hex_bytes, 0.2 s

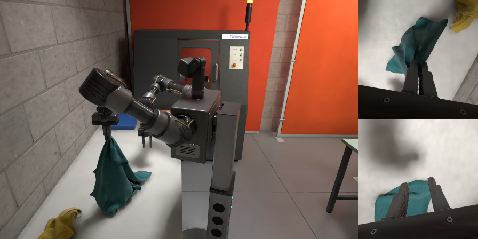R -206 783 1408, 0 99 -14, 100 0 0, 34. L -332 522 1015, 0 100 0, -100 0 -1, 4. Base. Camera 934, 0 39 92, 100 -1 0

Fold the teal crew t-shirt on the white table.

6D67D38A0803846801B13800800800800800800F32800800800
